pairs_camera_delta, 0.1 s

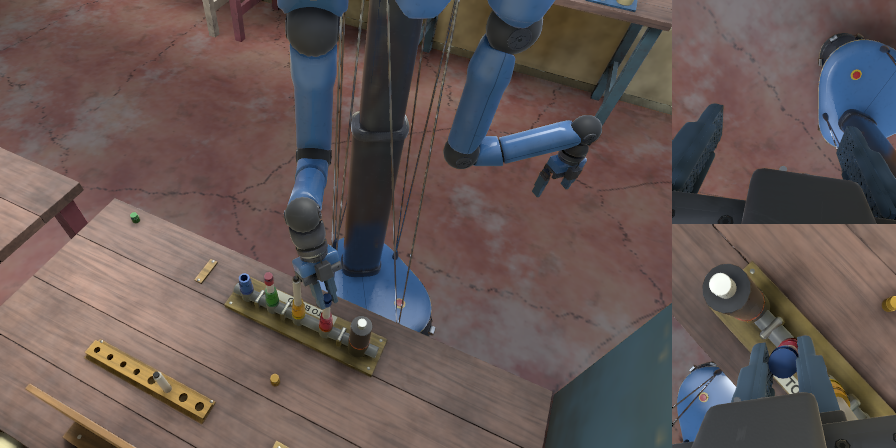R -22 175 1057, 21 87 44, -86 38 -34, 23. L 651 -110 1373, -3 62 78, -94 24 -23, 94. Base. Camera 1135, 3 -61 -79

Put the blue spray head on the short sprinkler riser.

R: position x=-1 y=+9 z=+12 rotation rx=+1.6 ry=-0.4 rz=+0.2 grip=-22 | L: position x=-1 y=+1 z=-2 rotation rx=+0.2 ry=+0.1 rz=+0.0 | base forward=+0 left=+0 turn_left=+0.0
